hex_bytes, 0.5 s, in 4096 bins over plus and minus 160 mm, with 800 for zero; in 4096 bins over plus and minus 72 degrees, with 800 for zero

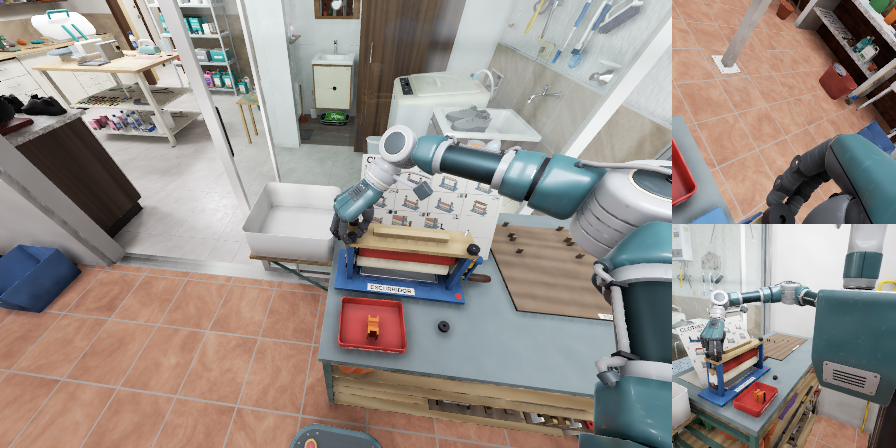R 38 422 366, 0 100 0, -92 0 -40, 17, tips 15 30 124, 24 61 125, 6 63 125, -10 40 60, -21 39 54. Base. Camera 622, 0 72 69, 100 0 0

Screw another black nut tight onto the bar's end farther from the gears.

7FE80A7FA7FA803D27F9E8008008008067F380780080080080280B7E17FD80E7E6800800800
